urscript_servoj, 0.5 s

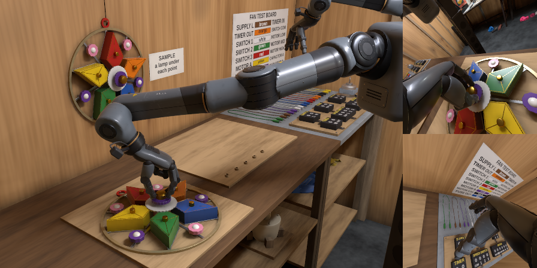R joints 97 38 -68 80 -112 83 -118, 604 53 343, 0 0 -100, 100 0 0, 96, tips 17 -13 122, 29 106 123, 6 107 125, -18 107 121. L joints -27 76 21 45 103 -112 -152, 94 729 83, 0 0 -100, 10 99 0, 21, tips 20 -27 123, 25 -65 125, 6 -65 125, -14 -43 56. Torso joints 673. Base. Camera -774 895 586, 89 -28 -36, -30 -95 0
servoj([1.6971, 0.6691, -1.1890, 1.3935, -1.9477, 1.4423, -2.0526]) # right
rq_move(0) # right
set_thumb([0.017, -0.013, 0.122]) # right
set_index([0.029, 0.106, 0.123]) # right
set_middle([0.006, 0.107, 0.125]) # right
set_ring([-0.018, 0.107, 0.121]) # right
servoj([-0.4724, 1.3341, 0.3584, 0.7834, 1.8007, -1.9578, -2.6540]) # left
rq_move(198) # left
set_thumb([0.020, -0.027, 0.123]) # left
set_index([0.025, -0.065, 0.125]) # left
set_middle([0.006, -0.065, 0.125]) # left
set_ring([-0.014, -0.043, 0.056]) # left
set_torso([0.673])
set_base([0.000, 0.000, 0.0000])

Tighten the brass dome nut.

servoj([-0.7504, 1.4429, 0.5181, 0.9188, 1.9994, -1.9702, -2.5809]) # left
rq_move(171) # left
set_thumb([0.017, -0.022, 0.124]) # left
set_index([0.025, -0.071, 0.125]) # left
set_middle([0.006, -0.070, 0.125]) # left
set_ring([-0.014, -0.042, 0.061]) # left
set_base([0.000, 0.000, -0.0004])
